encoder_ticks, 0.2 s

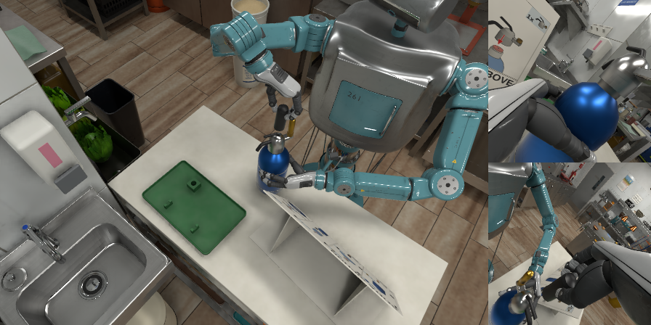R joints 104 44 -58 87 120 -96 -32, 443 -184 406, 1 5 -100, 4 100 5, 21, tips 15 29 124, 24 64 126, 6 66 125. L joints 57 15 -83 88 37 -2 102, 428 -185 137, -33 -94 -12, -94 33 1, 94, tips 15 9 124, 21 -100 125, 4 -99 127. Torso joints 352. Camera 1001 -14 1030, -50 -24 -83, -46 89 2
3233,2553,1387,3033,3419,959,1685,21,15,29,124,24,64,126,6,66,125,2691,2216,1108,3053,2468,2029,3211,94,15,9,124,21,-100,125,4,-99,127,352

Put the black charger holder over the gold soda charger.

3235,2583,1391,3147,3477,987,1732,7,16,44,120,23,57,124,6,58,122,2690,2216,1109,3052,2466,2029,3210,79,12,-29,127,20,-79,128,5,-81,127,351
